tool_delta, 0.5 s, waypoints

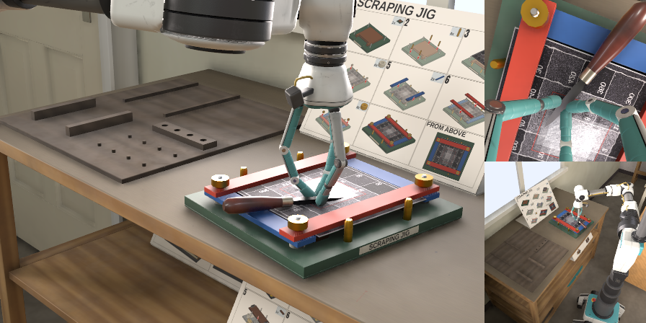R 110 459 1055, -3 100 -1, -44 -1 90, 6, tips 0 -12 199, 1 6 198, -8 5 199. Base. Camera 508, 0 36 93, 100 0 0

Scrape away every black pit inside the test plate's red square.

R506545505502501460494t500506499i496492497m506496498 B500500499
